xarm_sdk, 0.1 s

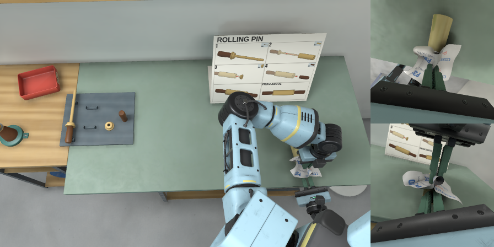R 385 146 39, 71 68 -18, 68 -60 42, 7. L 399 158 70, -13 -14 -98, 69 -73 1, 3. Base. Camera -76 362 1097, 29 23 -93, 63 -78 0
right.set_servo_cartesian([385.2, 145.7, 39.2, 113.4, -63.0, 112.8])
right.set_gripper_position(54)
left.set_servo_cartesian([398.9, 158.3, 69.7, 179.4, 10.8, 43.1])
left.set_gripper_position(26)
base.move(0.0, 0.0, 0.0)

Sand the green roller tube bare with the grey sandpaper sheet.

right.set_servo_cartesian([386.9, 145.9, 40.4, 115.9, -64.7, 110.0])
right.set_gripper_position(170)
left.set_servo_cartesian([434.3, 191.8, 56.1, 179.6, 11.3, 43.3])
left.set_gripper_position(48)
base.move(0.0, 0.1, 0.0)
